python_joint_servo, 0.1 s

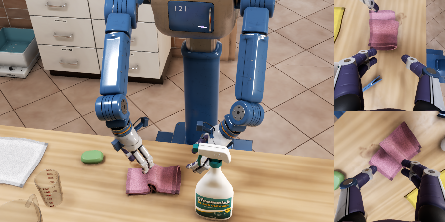R joints 110 -9 46 17 -67 -54, 676 -85 85, -9 20 -97, 58 81 12, 54, tips 0 -36 146, 12 34 146, -12 35 146. L joints 120 0 77 51 -51 -32, 636 80 86, 5 -61 -79, -100 -7 -1, 54, tips 0 36 145, 12 -35 147, -12 -35 147. Torso joints 777. Camera 1586 227 1113, -73 -17 -66, -19 98 -5
right.servo_j([1.923, -0.164, 0.811, 0.296, -1.163, -0.936])
right.gripper.move(0.054)
right.move_thumb(0.000, -0.036, 0.146)
right.move_index(0.012, 0.034, 0.146)
right.move_middle(-0.012, 0.035, 0.146)
left.servo_j([2.097, -0.008, 1.347, 0.898, -0.896, -0.564])
left.gripper.move(0.054)
left.move_thumb(0.000, 0.036, 0.145)
left.move_index(0.012, -0.035, 0.147)
left.move_middle(-0.012, -0.035, 0.147)
torso.move(0.777)

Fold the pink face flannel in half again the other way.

right.servo_j([1.927, -0.199, 0.806, 0.247, -1.164, -1.029])
right.move_thumb(0.000, -0.037, 0.145)
right.move_index(0.012, 0.035, 0.146)
left.servo_j([2.112, 0.028, 1.370, 0.886, -0.913, -0.591])
left.gripper.move(0.055)
left.move_thumb(0.000, 0.037, 0.145)
left.move_index(0.012, -0.034, 0.147)
